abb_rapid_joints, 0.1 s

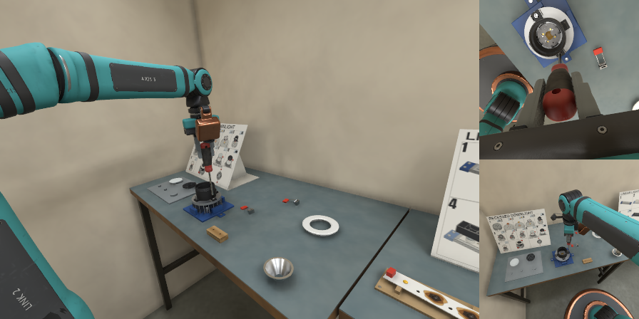R joints -25 -14 107 1 86 127, 473 199 221, 0 2 -100, 98 -20 0, 31. Camera 175 -485 399, 51 81 -28, 83 -55 -11
MoveAbsJ [-25.4,-13.6,106.5,0.7,86.4,127.0], vmax, fine, tool0;
g_MoveTo 31.2;

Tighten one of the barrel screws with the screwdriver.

MoveAbsJ [-25.3,-13.5,106.6,0.3,86.0,154.9], vmax, fine, tool0;
g_MoveTo 21.7;
